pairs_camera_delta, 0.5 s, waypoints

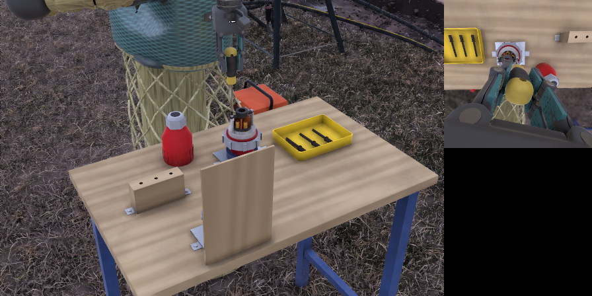R 23 -228 1444, 3 85 52, -98 13 -15, 31. Base. Camera 913, -2 -84 -54

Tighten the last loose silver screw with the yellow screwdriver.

position x=-1 y=+3 z=+3 rotation rx=+1.7 ry=+39.6 rz=+25.7 grip=-9 | base forward=+0 left=+0 turn_left=+0.0
